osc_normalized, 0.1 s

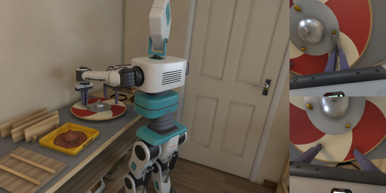R 558 7 39, 0 0 -100, 99 12 0, 128. L 599 224 44, -1 2 -100, -3 100 2, 13. Base. Camera -810 904 684, 68 -64 -35, -67 -74 5

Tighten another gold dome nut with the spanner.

[0.000, 0.000, 0.000, 0.000, 0.000, 0.000, -1.00, -0.001, 0.019, 0.000, -0.005, -0.006, 0.063, 1.00, 0.000, 0.000, 0.000]
